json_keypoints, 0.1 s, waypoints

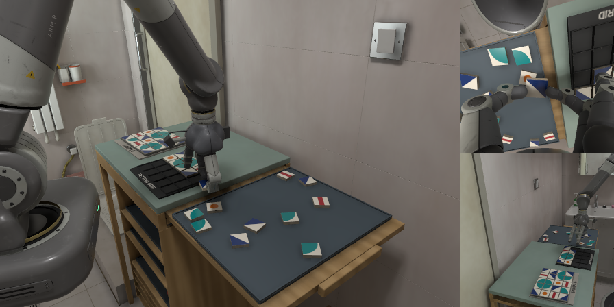R 423 231 905, 0 4 -100, -6 100 4, 32, tips 0 -30 158, 30 113 166, 0 25 160, -30 113 166. Base. Camera 285 -550 1341, 23 88 -41, 96 -27 -3
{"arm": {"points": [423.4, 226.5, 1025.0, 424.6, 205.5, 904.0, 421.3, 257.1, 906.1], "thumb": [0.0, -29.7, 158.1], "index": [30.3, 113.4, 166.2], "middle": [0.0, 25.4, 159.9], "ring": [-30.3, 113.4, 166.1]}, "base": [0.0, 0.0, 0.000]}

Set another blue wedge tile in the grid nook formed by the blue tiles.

{"arm": {"points": [419.6, 271.2, 1024.4, 422.4, 258.9, 903.6, 414.6, 295.0, 905.4], "thumb": [0.0, -29.1, 157.1], "index": [30.3, 113.9, 165.3], "middle": [0.0, 22.8, 159.0], "ring": [-30.3, 113.3, 166.2]}, "base": [0.1, 0.0, 0.000]}
